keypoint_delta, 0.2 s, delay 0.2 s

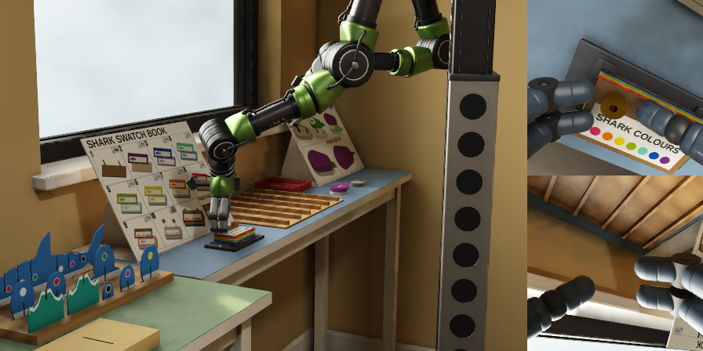R 63 269 2329, -52 85 -5, 21 7 -98, 27, tips 0 -22 129, 12 21 130, -12 22 130. L -97 478 1902, -2 100 -6, 11 6 99, 28, tips 0 23 129, 12 -22 131, -12 -22 131. Base. Camera 1270, 0 18 98, 100 0 0

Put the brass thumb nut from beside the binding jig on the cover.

R500500500499500504501500496t500499500i500500500m500500500 L501483498501500509500501500t500500500i500500500m500500500
